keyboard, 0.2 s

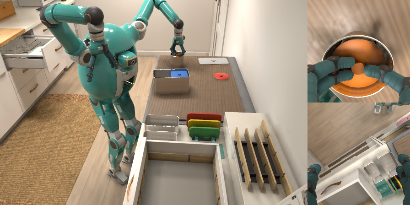R -233 492 995, 0 100 0, 59 0 80, 126, tips 0 -75 146, 12 74 147, -12 74 147. L 162 773 1805, 0 100 0, 74 -1 -67, 14, tips 0 16 129, 12 -14 131, -12 -15 132. Base. Camera 1731, -1 55 83, 100 3 0

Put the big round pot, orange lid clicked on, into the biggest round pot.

L> z5 thumb 0 1 0 index 0 -1 0 middle 0 -1 0
